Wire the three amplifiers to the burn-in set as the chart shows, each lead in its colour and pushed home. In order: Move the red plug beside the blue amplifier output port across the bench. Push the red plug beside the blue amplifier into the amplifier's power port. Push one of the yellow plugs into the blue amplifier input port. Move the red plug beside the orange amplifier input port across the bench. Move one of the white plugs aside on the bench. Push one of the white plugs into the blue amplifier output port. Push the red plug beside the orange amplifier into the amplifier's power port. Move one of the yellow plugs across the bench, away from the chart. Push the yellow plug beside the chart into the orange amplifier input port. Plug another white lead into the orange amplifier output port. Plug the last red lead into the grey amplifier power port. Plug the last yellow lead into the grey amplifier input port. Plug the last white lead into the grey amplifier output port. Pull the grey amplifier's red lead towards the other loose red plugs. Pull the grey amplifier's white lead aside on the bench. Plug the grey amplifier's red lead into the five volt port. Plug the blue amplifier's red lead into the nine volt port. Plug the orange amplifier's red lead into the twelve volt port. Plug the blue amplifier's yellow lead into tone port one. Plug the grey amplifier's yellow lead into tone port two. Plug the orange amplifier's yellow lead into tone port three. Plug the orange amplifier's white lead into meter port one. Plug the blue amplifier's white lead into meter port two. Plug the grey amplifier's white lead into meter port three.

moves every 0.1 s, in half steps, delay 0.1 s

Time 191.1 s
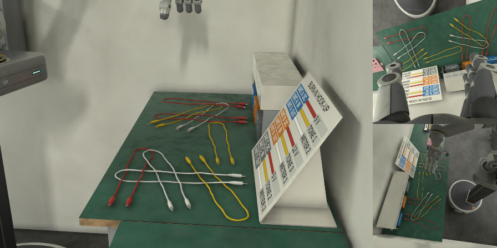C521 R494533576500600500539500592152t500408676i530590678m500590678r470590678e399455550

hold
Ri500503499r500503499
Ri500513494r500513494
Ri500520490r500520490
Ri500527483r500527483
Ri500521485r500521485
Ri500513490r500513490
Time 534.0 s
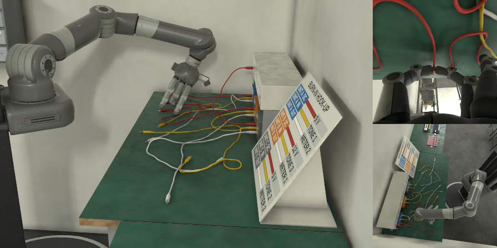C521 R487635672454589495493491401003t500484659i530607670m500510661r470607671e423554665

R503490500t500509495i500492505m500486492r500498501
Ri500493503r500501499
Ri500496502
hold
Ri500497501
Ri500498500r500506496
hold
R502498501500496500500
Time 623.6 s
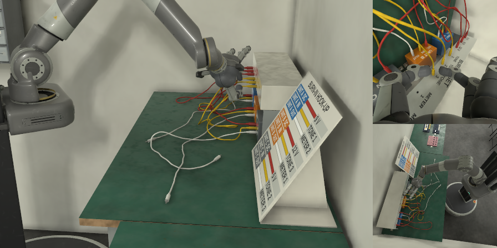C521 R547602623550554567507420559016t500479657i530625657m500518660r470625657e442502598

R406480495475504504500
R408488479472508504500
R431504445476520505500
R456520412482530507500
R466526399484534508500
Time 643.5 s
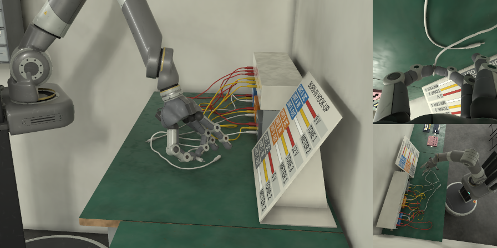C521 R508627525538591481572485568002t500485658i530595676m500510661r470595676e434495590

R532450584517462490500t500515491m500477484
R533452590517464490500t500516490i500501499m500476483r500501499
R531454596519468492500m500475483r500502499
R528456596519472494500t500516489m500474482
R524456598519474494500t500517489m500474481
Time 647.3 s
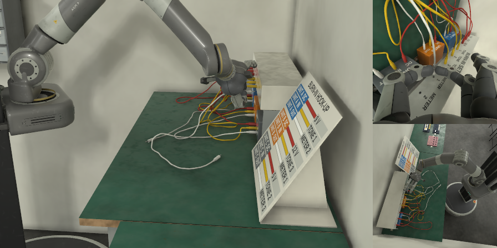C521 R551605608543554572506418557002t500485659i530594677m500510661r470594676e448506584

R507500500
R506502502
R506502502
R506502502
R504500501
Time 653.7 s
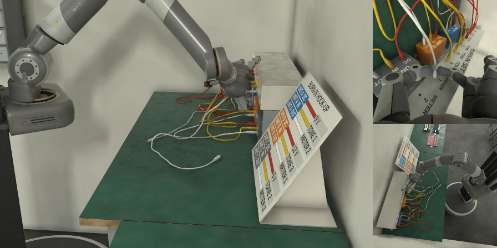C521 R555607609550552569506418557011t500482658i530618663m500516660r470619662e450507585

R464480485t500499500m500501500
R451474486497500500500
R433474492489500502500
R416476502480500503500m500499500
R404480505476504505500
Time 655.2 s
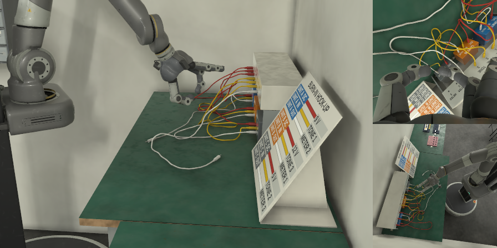C521 R508607599552583519563447557015t500480658i530625657m500518660r470625657e402481589

R476516492497528510500e490500523
R476516492498528509500
R476514492498528509500
R476514492497528510500e492504537
R474516491497528510500e493506542
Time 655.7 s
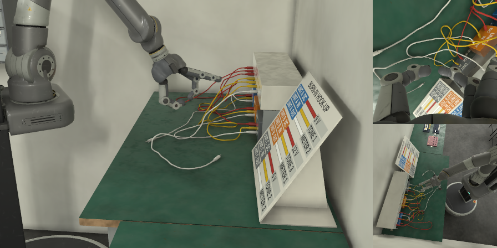C521 R501611597547588505580455539015t500480658i530625657m500518660r470625657e398481595

R471518488496534512500e492512564
R468520489494540511500e489520584
R467520488492544511500e490530600
R461522486489550514500e493544615
R459526484490556517500e501558626
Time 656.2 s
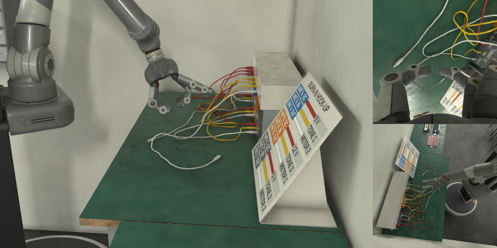C521 R492617592536592485593465509015t500480658i530625657m500518660r470625657e396485613

R456530485488558519500
R459532484487558520500
R462536484489558524500
R466538485492554524500
R471536486496546522500
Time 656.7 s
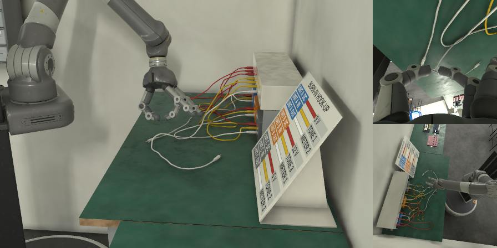C521 R480625587503593463589481459015t500480658i530625657m500518660r470625657e400504643

R476530489498538519500
R483524490501530516500
R488520493502522511500
R492512497501512506500
R496506499500506503500
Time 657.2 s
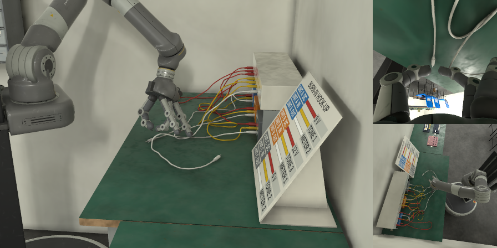C521 R474632585479591465575492434015t500480658i530625657m500518660r470625657e415515649

hold
hold
hold
hold
hold
R501506498
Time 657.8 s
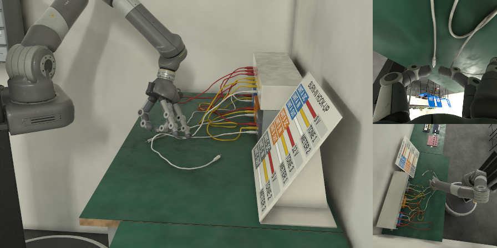C521 R474633585478591465574493433015t500480658i530625657m500518660r470625657e416516649

R501514498500502500500
R500522500
R500524500
R500522500
R501520498
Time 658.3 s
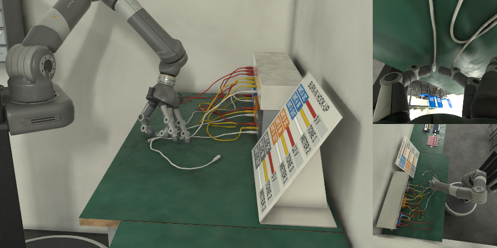C521 R474637585477591465573493432015t500480658i530625657m500518660r470625657e419518649

R500512500
R500506500
R500504500
hold
hold
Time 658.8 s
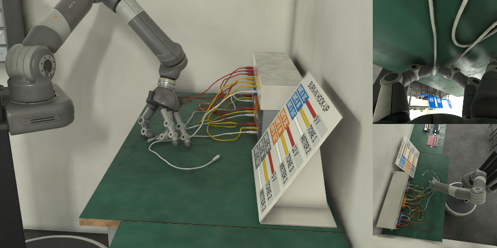C521 R474640585477591465573493433014t500480657i530625657m500518660r470625657e420520650

Rt500501501m500497500
Rt500504501m500495500
Rm500495500
Rt500504501m500495500
Rt500504500m500495500
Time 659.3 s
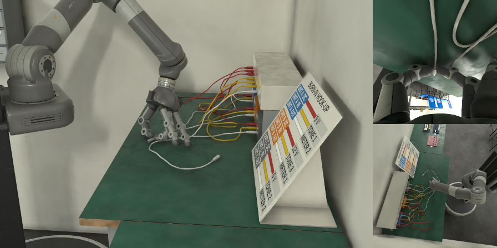C521 R474640585477591466573493433007t500482658i530625657m500513660r470625657e420520650

Rt500504500m500495500
Rt500504500m500501500
Rt500501499m500496498
R501504498t500503498i500497502m500493496r500498502
R503500500t500503498i500496504m500492496r500496503
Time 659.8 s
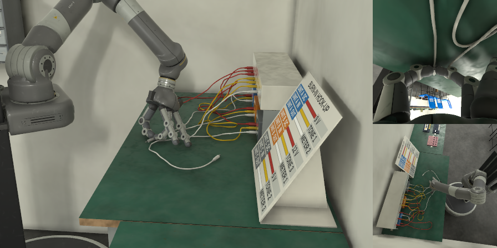C521 R474640585477591466573493433003t500484658i530625657m500510660r470625657e420520650

R503496502t500504498i500496504m500492496r500495504
R505490504i500493505m500491496r500496503
R507484508t500505497i500496503m500491495r500493505
R508482509t500506497i500496503m500490495r500492506
R508480509t500507497i500499500m500489494r500492506
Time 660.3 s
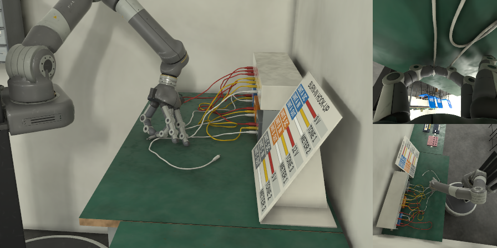C521 R475637586477591465573493432002t500484658i530613666m500510660r470616664e419519650

R505482506t500507496i500499500m500488493r500492505
R503486502t500508496i500499500m500487493r500492505
R502494501t500509495i500501499m500486492r500492505
R502498501i500502498r500492505
Rr500492504
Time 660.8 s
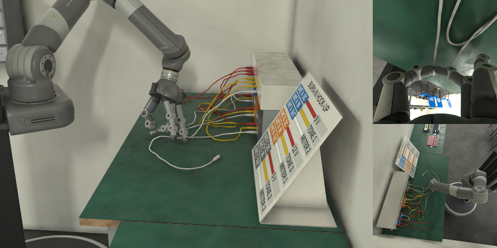C521 R476634587477591465573493433002t500484658i530605672m500509661r470604672e418517649

hold
Ri500505497r500496502
Ri500505497r500497501
hold
Re505488486
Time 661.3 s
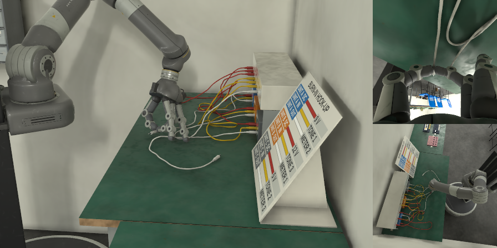C521 R476634587477591465573493433002t500484658i530607671m500509661r470596676e418517649

Re510468467
Re512458454
Re513460450
Re511464448
Re511466448
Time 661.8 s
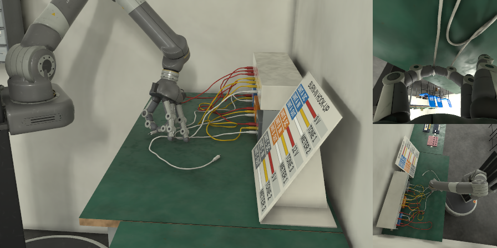C521 R476634587477591465573493432002t500484658i530608670m500509661r470595676e420510640

Re513470450
Re513472452
Re513476452
Re513478452
Re513480452
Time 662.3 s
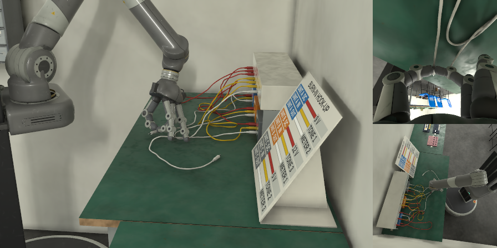C521 R476634587477591465573493433002t500484658i530608670m500509661r470595676e424501626

Re512484454
Re511486456
Re511488456
Re513490460
hold
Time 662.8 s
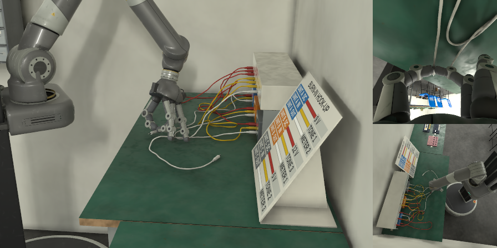C521 R476634587477591465574492433002t500484658i530608670m500509661r470595676e427497614

hold
hold
R500492500501494498500
R501484498502486494500
R502476497500478490500
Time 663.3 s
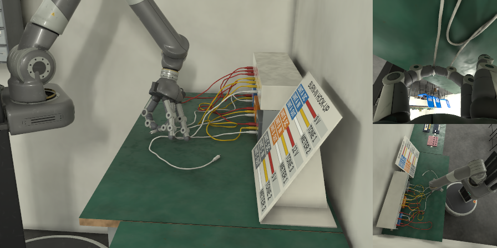C521 R477632587479591465576492435002t500484658i530608670m500509661r470595676e427495611

R505470496500470487500
R511464496505462484500
R513458492507456480500
R520458490510448480500t500510494m500484490
R526460492512444481500t500512493m500481488
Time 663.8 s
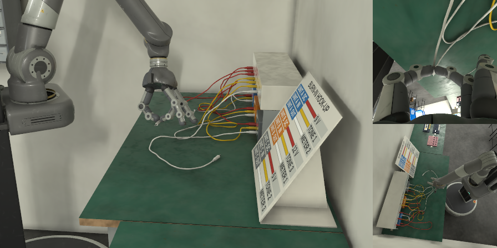C521 R480623586506594467592481465002t500484658i530608670m500509661r470595676e412486602

R533462492513444482500t500513492m500479486
R538464493515444484500t500515490m500477483
R535468496512452487500t500517489m500474481
R533474500508460489500m500473480
R532478501507462490500
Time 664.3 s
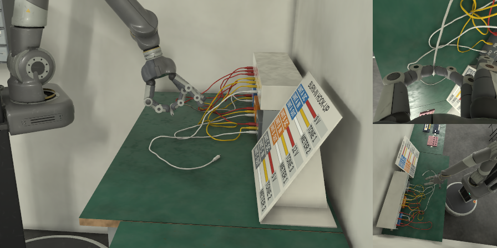C521 R490613585532594489594469511002t500484659i530608670m500509661r470595676e397480586

R529478502506464492500
R529478502504468491500
R529480504503468492500
R530480507503466492500e505500486
R531478508504466491500e506502485
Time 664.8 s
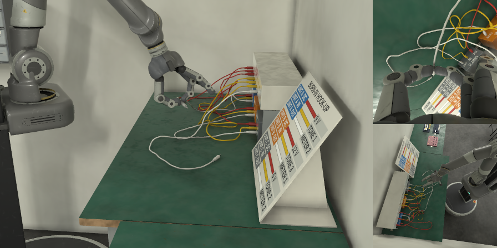C521 R498607586540591504584461539002t500484659i530608670m500509661r470595676e396479583

R537472510504460488500e506502485
R542468514504454485500e511502486
R542470517502454484500e515502486
R541470518503458482500e519504484
R541470518505460484500e522504481
